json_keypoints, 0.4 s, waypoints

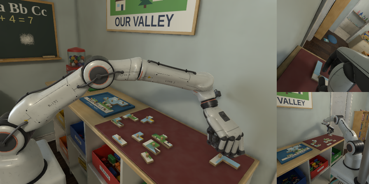R 684 -454 39, 0 1 -100, -14 -99 -1, 8, tips 25 46 155, 25 88 156, 9 62 105, -14 57 93, -30 55 84. Base. Camera 50 -639 479, 63 70 -33, 75 -65 5
{"arm": {"points": [683.9, -455.3, 159.4, 685.5, -440.8, 39.5, 681.6, -468.2, 39.3], "thumb": [24.7, 45.7, 154.5], "index": [24.9, 87.7, 156.4], "middle": [8.9, 61.7, 104.8], "ring": [-13.9, 57.4, 93.5], "little": [-30.5, 55.1, 84.2]}, "base": [0.0, 0.0, 0.000]}

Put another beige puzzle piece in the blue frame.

{"arm": {"points": [683.9, -455.4, 137.4, 685.4, -442.0, 17.5, 681.8, -467.0, 17.3], "thumb": [23.7, 48.7, 154.5], "index": [24.9, 84.7, 156.4], "middle": [8.7, 61.8, 104.9], "ring": [-14.0, 57.6, 93.3], "little": [-30.2, 54.8, 83.8]}, "base": [-0.4, -0.1, 0.000]}
